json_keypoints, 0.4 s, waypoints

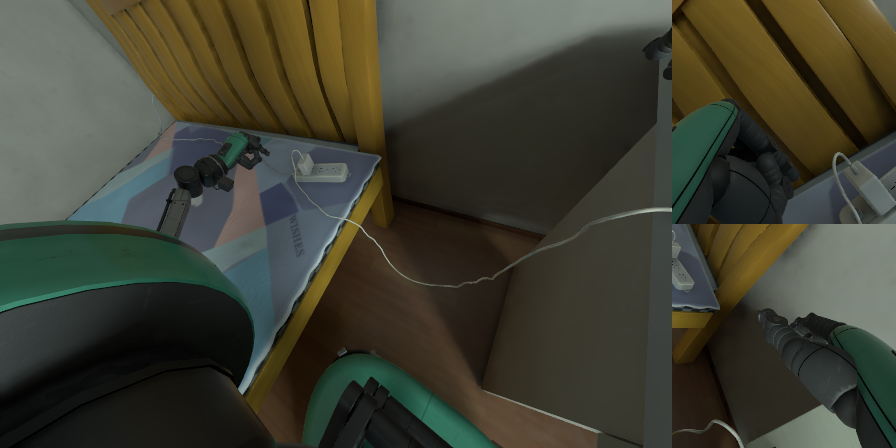R 500 -61 856, 14 17 -98, 64 74 22, 23, tips 68 88 86, 31 122 114, 5 130 121, -20 123 115, -44 104 100. L 499 634 646, 60 6 -80, -79 -7 -61, 0, tips 21 -44 80, 17 -47 124, 6 -44 74, -10 -40 66, -22 -39 60. Base. Head 39 35. Camera 261 56 1010, 29 52 -81, 56 -77 -29
{"right": {"points": [483.9, -80.9, 973.4, 486.6, -76.7, 851.6, 514.3, -44.8, 861.0], "thumb": [68.3, 88.1, 86.4], "index": [30.5, 122.4, 113.9], "middle": [5.5, 130.3, 120.7], "ring": [-19.6, 122.6, 115.5], "little": [-44.2, 104.2, 99.8]}, "left": {"points": [426.5, 626.2, 741.0, 490.9, 633.1, 639.6, 506.8, 634.5, 651.7], "thumb": [20.9, -44.4, 80.3], "index": [17.3, -47.1, 124.3], "middle": [5.9, -44.0, 74.0], "ring": [-10.2, -39.8, 66.5], "little": [-22.2, -38.7, 59.7]}, "base": [0.0, 0.0, 0.000], "head": [0.684, 0.619]}

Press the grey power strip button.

{"right": {"points": [484.0, -81.0, 973.0, 486.7, -76.8, 851.1, 514.5, -45.0, 860.5], "thumb": [68.6, 87.9, 86.4], "middle": [5.4, 130.5, 120.6], "ring": [-19.6, 122.8, 115.4], "little": [-44.4, 103.7, 99.6]}, "left": {"points": [370.0, 603.4, 820.2, 434.5, 609.9, 718.6, 450.3, 611.3, 730.7], "thumb": [21.3, -44.6, 80.3], "index": [17.0, -48.1, 124.7], "middle": [5.9, -44.0, 73.9], "ring": [-10.3, -39.8, 66.4], "little": [-22.1, -38.4, 59.5]}, "base": [0.1, 0.1, 0.000]}
